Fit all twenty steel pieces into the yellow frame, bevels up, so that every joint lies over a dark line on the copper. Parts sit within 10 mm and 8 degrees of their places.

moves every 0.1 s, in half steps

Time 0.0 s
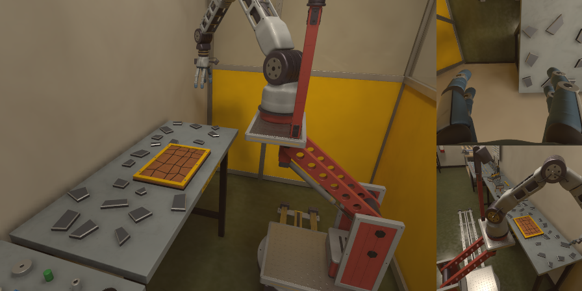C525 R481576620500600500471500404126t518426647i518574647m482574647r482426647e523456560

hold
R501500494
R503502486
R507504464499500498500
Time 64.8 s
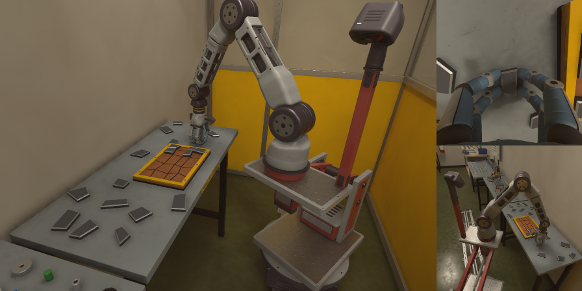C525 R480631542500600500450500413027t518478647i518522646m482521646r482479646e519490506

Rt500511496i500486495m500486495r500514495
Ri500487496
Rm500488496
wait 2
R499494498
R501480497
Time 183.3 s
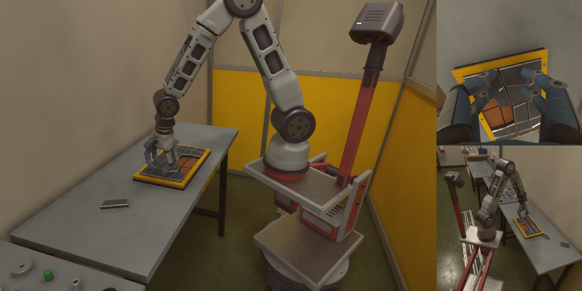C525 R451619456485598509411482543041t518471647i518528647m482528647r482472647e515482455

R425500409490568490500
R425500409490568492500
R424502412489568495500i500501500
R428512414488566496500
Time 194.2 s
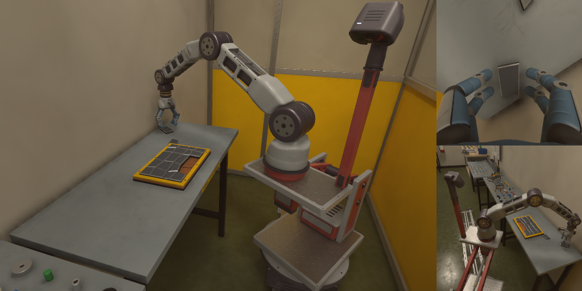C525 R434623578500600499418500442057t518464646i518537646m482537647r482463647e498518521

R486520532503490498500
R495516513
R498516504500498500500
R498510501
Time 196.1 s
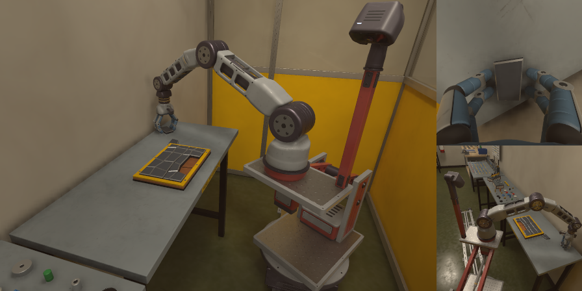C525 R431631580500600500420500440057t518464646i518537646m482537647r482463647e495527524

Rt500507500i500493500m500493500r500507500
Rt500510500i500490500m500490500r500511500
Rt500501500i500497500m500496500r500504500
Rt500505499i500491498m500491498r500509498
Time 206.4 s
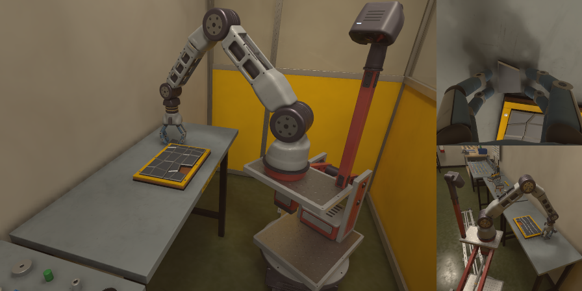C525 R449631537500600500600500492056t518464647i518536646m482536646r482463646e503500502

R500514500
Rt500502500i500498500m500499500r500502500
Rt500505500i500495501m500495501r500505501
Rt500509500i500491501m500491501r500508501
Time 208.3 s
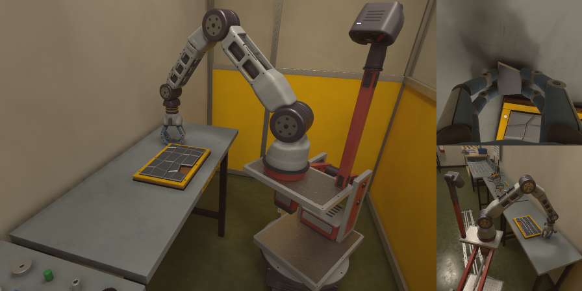C525 R449631537500600500600500492034t518475646i518526646m482529646r482471646e503499502

R502452489500486500500
R508448473500466500500
R515454455502444499500
R519468443501428497500
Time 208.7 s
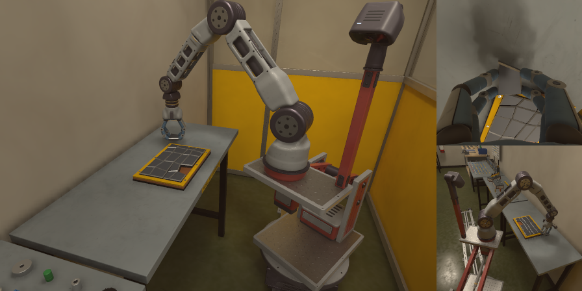C525 R450622533500600500600500509034t518475646i518526646m482529646r482471646e508493497

R521484439502422496500
R520494435502420496500
R520496435501420497500
R520498435501420497500
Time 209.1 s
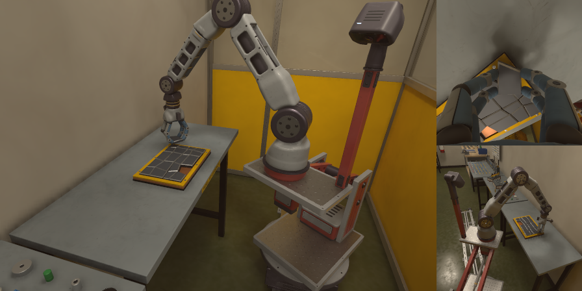C525 R455619519502600502575497566034t518475646i518526646m482529646r482471646e512488489

R522498436502418499500
R522498434502418499500
R523498435502420499500
R522500434503420498500
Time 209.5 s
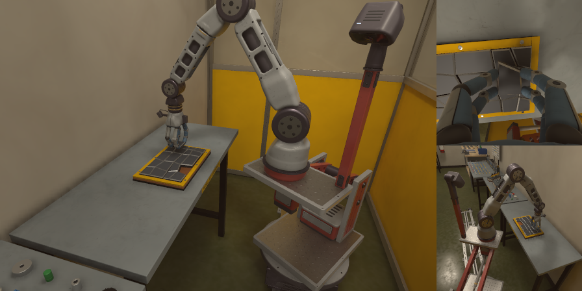C525 R459619507501600504534496594034t518475646i518526646m482529646r482471646e515484482

R523500435503418498500
R520498435502418499500
R522498436501420502500
R523498435501420502500
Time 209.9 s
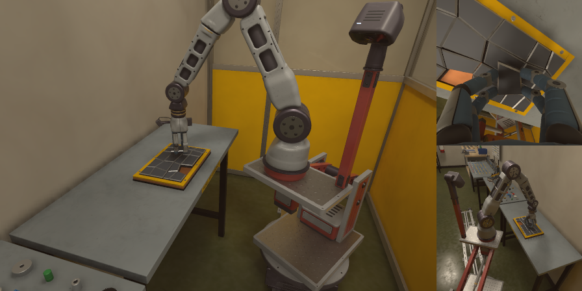C525 R463619494499600507477493597034t518475646i518526646m482529646r482471646e519480474

R523498435501420502500
R522498436501420502500
R522500436501420502500
R522500436501422502500
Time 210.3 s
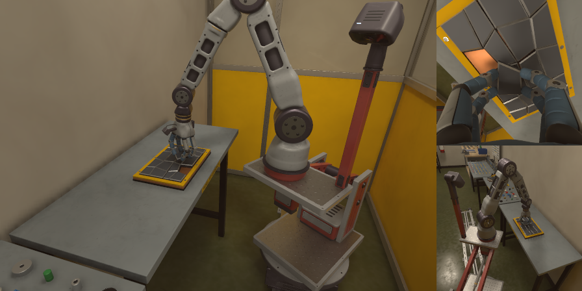C525 R468619479493600505423491564034t518475646i518526646m482529646r482471646e524478468

R521500442501426502500
R517498451501438502500
R514498464500454500500
R507506478498472501500
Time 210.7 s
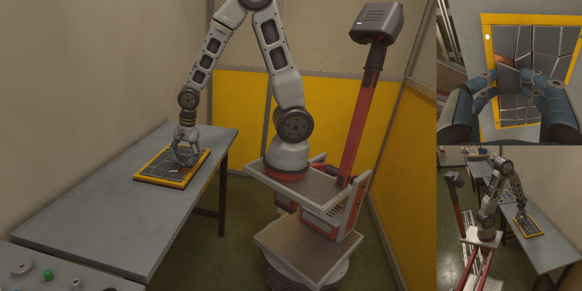C525 R471619469490599503404490524034t518475646i518526646m482529646r482471646e527476464

R505514489498486501500
R502518496
R499516498
R500514500
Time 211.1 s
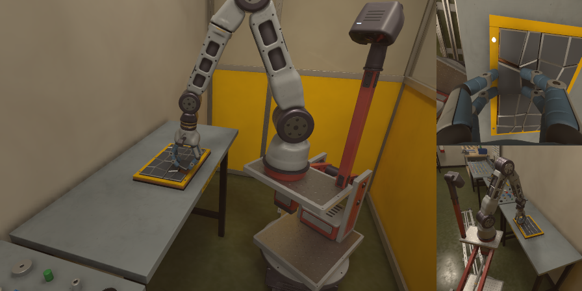C525 R472622468489599501402489518034t518475646i518526646m482529646r482471646e524477464

R500510500500500500500
R500506500
R500502500
R500500500
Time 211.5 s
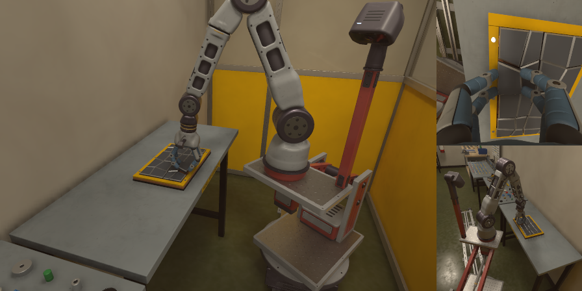C525 R472624468489599501402489518034t518475646i518526646m482529646r482471646e522478464

hold
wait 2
R501502502499500498500
R499504503
R499504503
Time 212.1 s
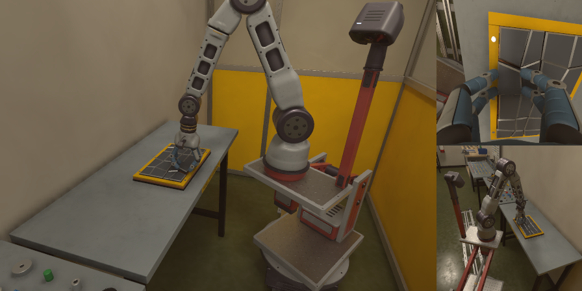C525 R472624468490600501402490518034t518475646i518526646m482529646r482471646e522479465

R500502500
hold
R500500500
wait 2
R500500500t500507498i500490498m500489498r500510498
Rt501500500i500499500m500499500r500501500
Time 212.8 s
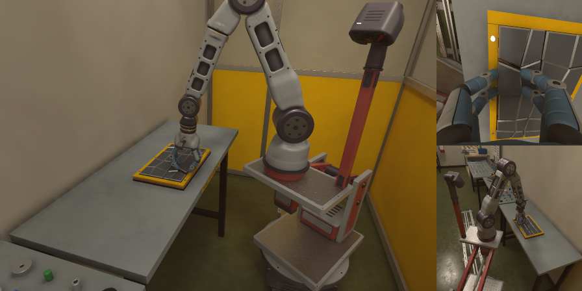C525 R472625468490600501402490518035t518475646i518526646m482530646r482471646e521479465

Rt500499500i500501500m500501500r500499500
hold
Rt500499500i500501500m500501500r500499500
Rt500495500i500505500m500504500r500496500
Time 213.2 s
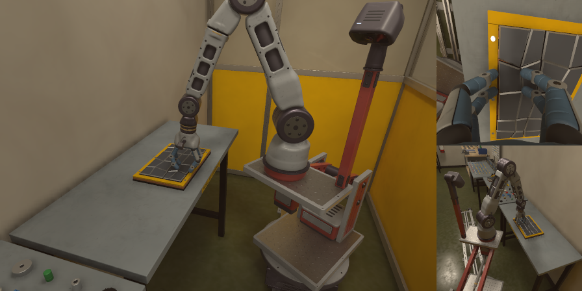C525 R472625468490600501402490518037t519474646i518527646m482531647r482470646e521479465

Rt500492500i500507500m500505500r500494500
Rr500496500
Rm500501500
hold
Rm500499500
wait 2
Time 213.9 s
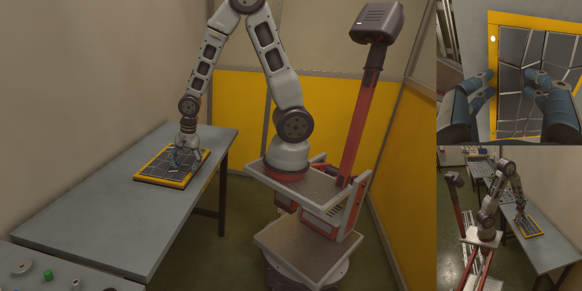C525 R472625468490600501402490518051t519466646i518533646m482534646r482466646e521479465

R500492500
R500482500t500498500i500502500m500502500r500498500
R497468499t500494500i500506500m500505500r500494500
R494460499499500498500t500491500i500509500m500509500r500491500
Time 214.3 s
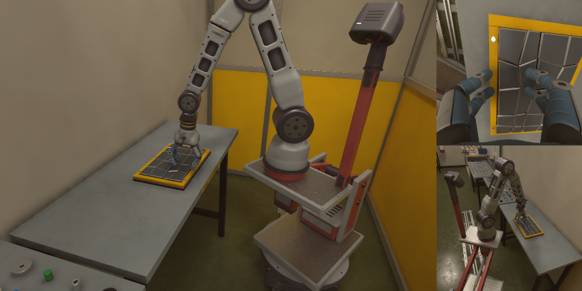C525 R472620468490600501402490518058t519463646i518537647m482537646r482463646e524477465

R486458497496500498500t500490500i500511500m500511500r500489500
R478464496495500496500t500489500i500512500m500512500r500489500
R471464496494500495500t500489500i500512500m500512500r500488500
R469462494494500495500t500489500i500512500m500512500r500488500
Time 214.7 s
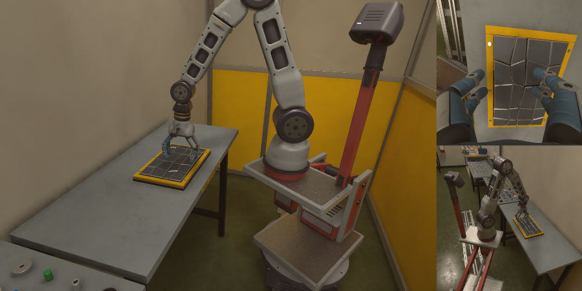C525 R468614467493600498402493518082t519451646i518549647m482549647r482451647e528476465

R468460496494498495500t500489500i500512500m500512500r500488500
R468462496494498495500t500489500i500512500m500511500r500489500
R468462496492500496500t500488500i500511500m500511500r500489500
R469462494492500496500t500490500i500511500m500511500r500489500
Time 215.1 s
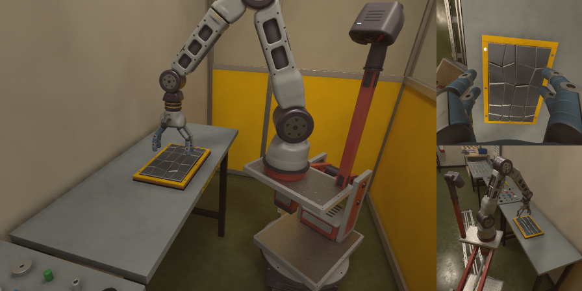C525 R460604466496600492402498518115t519434647i518565647m482565647r482435647e529475465

R472466495495500496500t500490500i500511500m500511500r500489500
R476474497495500496500t500494500
R484484499r500497500
R492492498t500499500
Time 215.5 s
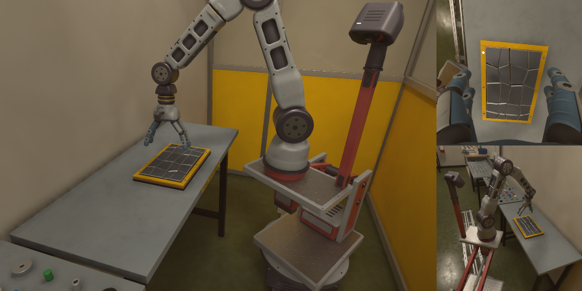C525 R456600465498599489402500518126t519426647i518575647m482574647r482426647e528476466

hold
hold
hold
hold
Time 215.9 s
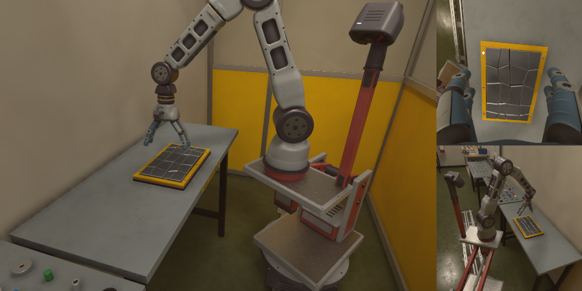C525 R456600465498599489402500518126t519426647i518574647m482574647r482426647e528476466

hold
hold
hold
hold
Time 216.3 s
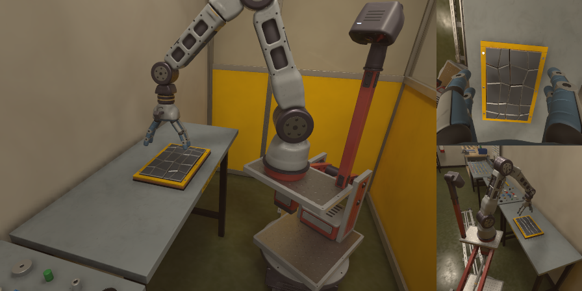C525 R456600465498599489402500518126t519426647i518574647m482574647r482426647e528476466

done
